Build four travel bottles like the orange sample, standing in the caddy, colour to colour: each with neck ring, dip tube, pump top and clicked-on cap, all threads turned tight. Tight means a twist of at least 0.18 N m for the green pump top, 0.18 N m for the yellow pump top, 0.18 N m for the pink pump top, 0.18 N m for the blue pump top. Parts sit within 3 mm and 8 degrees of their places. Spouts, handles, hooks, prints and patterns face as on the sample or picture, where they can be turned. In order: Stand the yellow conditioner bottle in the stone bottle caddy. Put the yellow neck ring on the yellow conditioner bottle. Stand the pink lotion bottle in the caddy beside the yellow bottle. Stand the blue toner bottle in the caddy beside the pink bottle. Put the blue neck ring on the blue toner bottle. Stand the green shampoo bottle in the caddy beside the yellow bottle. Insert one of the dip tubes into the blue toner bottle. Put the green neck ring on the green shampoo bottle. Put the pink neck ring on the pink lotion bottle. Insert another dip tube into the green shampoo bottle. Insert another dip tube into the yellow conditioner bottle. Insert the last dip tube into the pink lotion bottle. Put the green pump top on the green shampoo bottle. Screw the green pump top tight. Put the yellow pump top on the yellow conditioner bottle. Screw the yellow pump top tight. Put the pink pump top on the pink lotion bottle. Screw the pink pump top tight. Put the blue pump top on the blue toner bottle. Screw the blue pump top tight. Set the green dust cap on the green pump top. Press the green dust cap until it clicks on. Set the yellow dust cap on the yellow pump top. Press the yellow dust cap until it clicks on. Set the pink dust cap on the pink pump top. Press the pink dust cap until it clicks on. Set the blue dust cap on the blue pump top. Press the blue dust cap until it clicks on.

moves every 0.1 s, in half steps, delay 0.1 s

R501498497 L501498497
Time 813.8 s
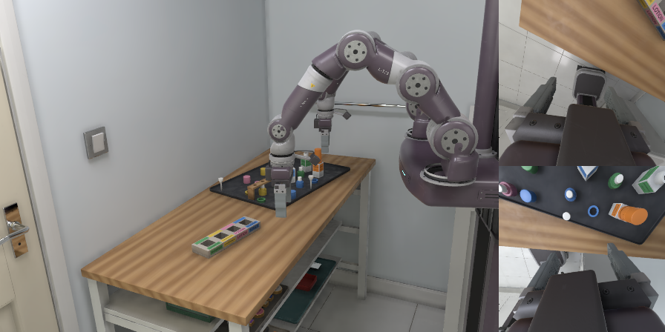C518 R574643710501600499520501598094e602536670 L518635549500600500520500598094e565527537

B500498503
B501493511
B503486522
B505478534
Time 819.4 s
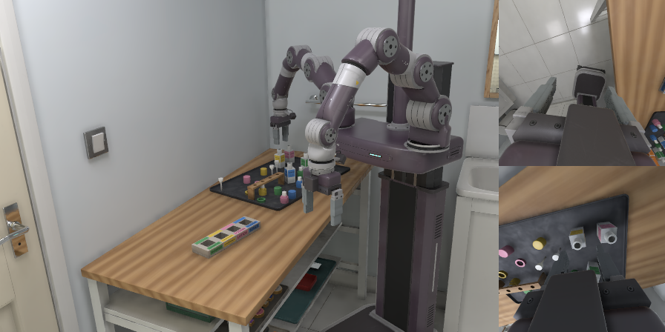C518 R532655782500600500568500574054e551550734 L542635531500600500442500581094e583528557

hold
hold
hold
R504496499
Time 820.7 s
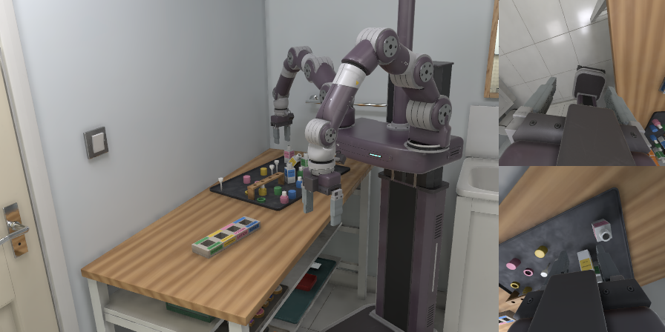C518 R534656784500600500583500555054e552551735 L542635531500600500442500581094e583528557

R519502525501570502500
R518502523500562500500
R516500518500550500500
R513500513500540500500
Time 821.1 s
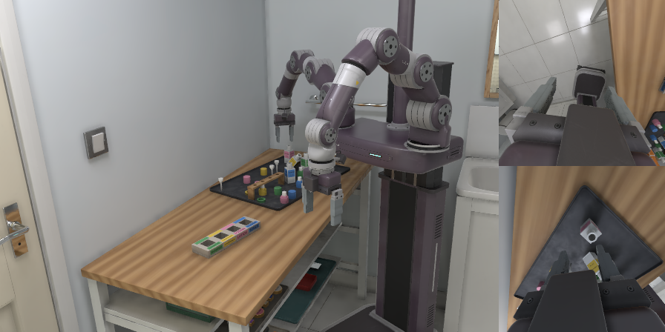C518 R537656790500600499600501508054e554555738 L542635531500600500442500581094e583528557

R507500508502526499500
R506500504502514499500
R503498501500506500500
R502498499
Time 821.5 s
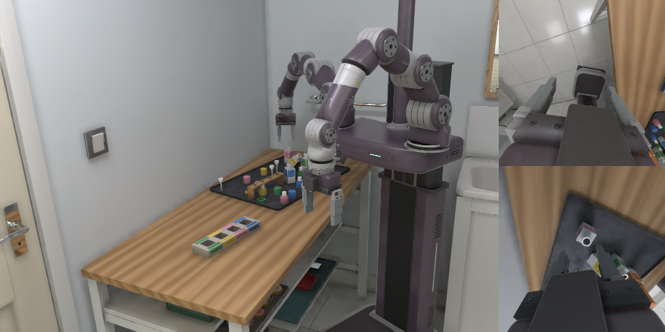C518 R539657792500600500599500487054e555557739 L542635531500600500442500581094e583528557

hold
hold
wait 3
R503488495500500500540
R503478491
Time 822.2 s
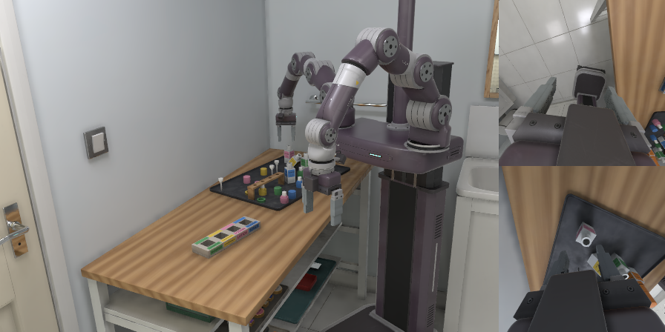C518 R539657792500600499599500486054e555557739 L542635531500600500442500581094e583528557

R505464484
R508452480
R510446478
R510448478
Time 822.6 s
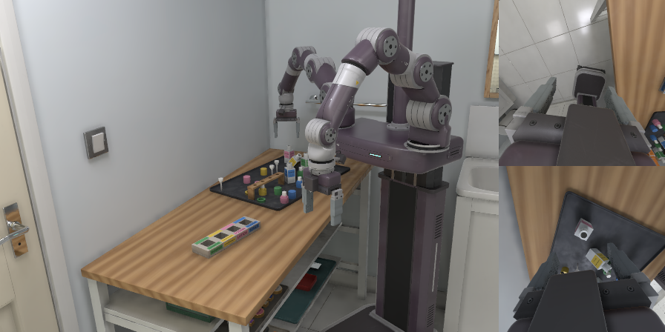C518 R540649789500600500599500486094e557547735 L542635531500600500442500581094e583528557

R506456481
R506464485
R503476491
R504486492
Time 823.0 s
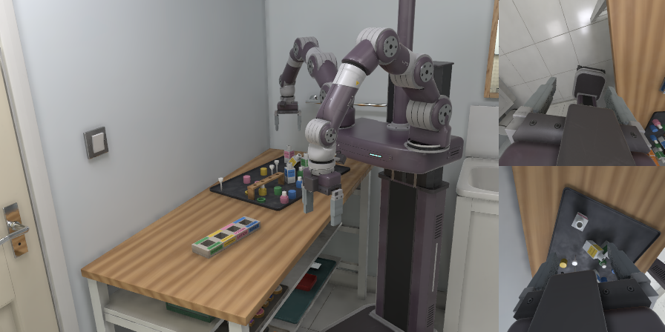C518 R541641786500600500599500486094e557541732 L542635531500600500442500581094e583528557

hold
hold
hold
hold
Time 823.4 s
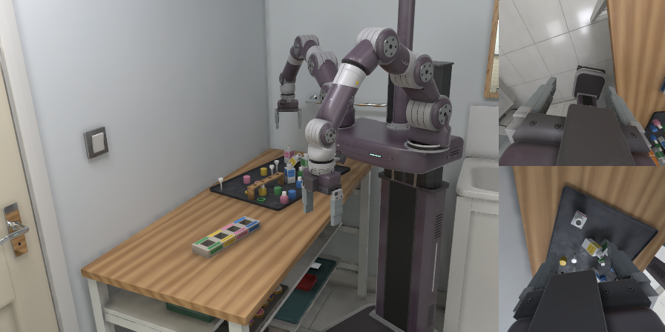C518 R541639785500600499599500486094e558540732 L542635531500600500442500581094e583528557

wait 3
R501500497500510500460
R502504493500522500460
R503508489500536500463
R503512484500548500500
